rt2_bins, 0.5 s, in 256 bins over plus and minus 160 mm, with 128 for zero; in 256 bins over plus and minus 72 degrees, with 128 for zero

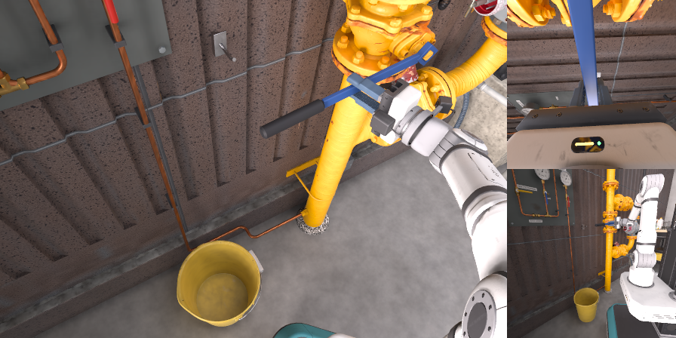R 237 -491 1031, 85 -53 -5, -7 -2 -100, 22. Camera 284 79 1568, 13 -52 -84, -96 -28 2

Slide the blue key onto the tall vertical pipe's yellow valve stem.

0 132 123 121 125 132 126 254
